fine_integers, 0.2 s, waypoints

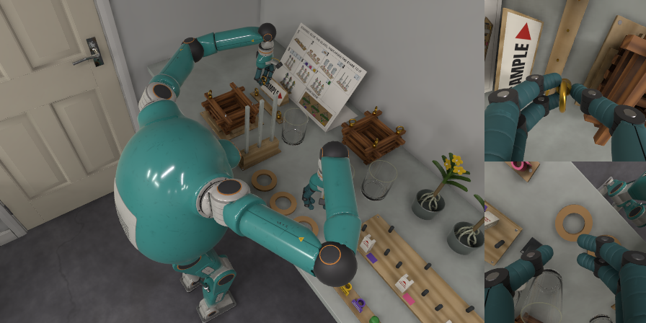R 305 -313 206, -1 -1 -100, -70 71 0, 25, tips 0 -22 146, 12 21 147, -12 20 146. L 541 333 141, -1 1 -100, -96 -29 1, 6, tips 0 14 145, 12 -12 147, -12 -7 146. Base. Camera -232 -705 1178, 34 53 -78, 85 -53 1
30498,-31269,20585,11869,-28982,100,2550,0,-2190,14572,1152,2095,14666,-1151,2044,14624,54123,33252,14055,25230,-18701,-176,605,0,1364,14514,1152,-1220,14697,-1151,-683,14621,0,0,0

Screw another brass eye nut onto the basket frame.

30499,-31269,20595,11871,-28984,106,2518,0,-2131,14570,1152,2053,14657,-1151,2055,14619,52592,32683,14184,27647,-14872,-169,0,0,786,14272,1151,-610,14456,-1152,-484,14519,-1,0,0
